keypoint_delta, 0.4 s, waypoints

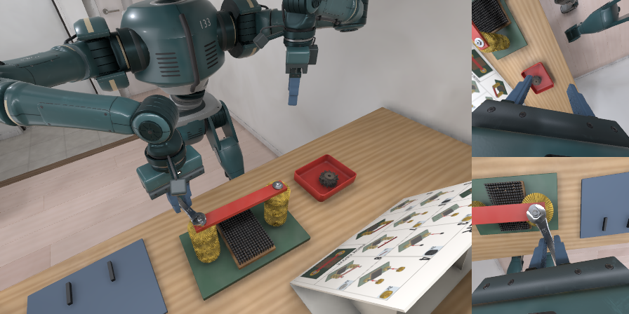R -139 408 318, -1 100 -2, -80 -2 -60, 16. L 129 293 571, 0 100 0, 16 0 99, 70. Base. Camera 571, -4 66 75, 100 6 0

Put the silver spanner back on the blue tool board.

R493501501488499496517501511 L501500501500500500500500500 B500500501
